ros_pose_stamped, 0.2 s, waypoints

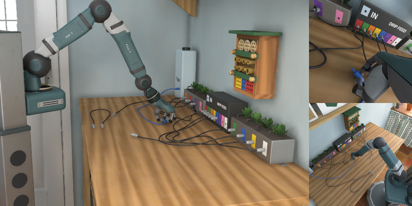R 562 -256 0, 14 23 -96, 63 -77 -9, 1, tips 18 35 106, 19 57 107, 6 45 63. Base. Camera -629 -1430 479, 67 71 -22, 73 -69 2
pose: {position: {x: 0.5621, y: -0.2562, z: -0.0003}, orientation: {x: -0.935, y: -0.328, z: -0.105, w: 0.084}}
gripper: {position: 0.0012}
thumb: {thumb_x: 0.0183, thumb_y: 0.0349, thumb_z: 0.1059}
index: {index_x: 0.0192, index_y: 0.0570, index_z: 0.1073}
middle: {middle_x: 0.0065, middle_y: 0.0451, middle_z: 0.0626}
base: {forward: 0.0000, left: 0.0000, turn_left: 0.000}

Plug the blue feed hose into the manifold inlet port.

pose: {position: {x: 0.5616, y: -0.2563, z: -0.0056}, orientation: {x: -0.920, y: -0.378, z: -0.094, w: 0.045}}
gripper: {position: 0.0000}
thumb: {thumb_x: 0.0180, thumb_y: 0.0384, thumb_z: 0.1043}
index: {index_x: 0.0195, index_y: 0.0525, index_z: 0.1048}
middle: {middle_x: 0.0065, middle_y: 0.0443, middle_z: 0.0632}
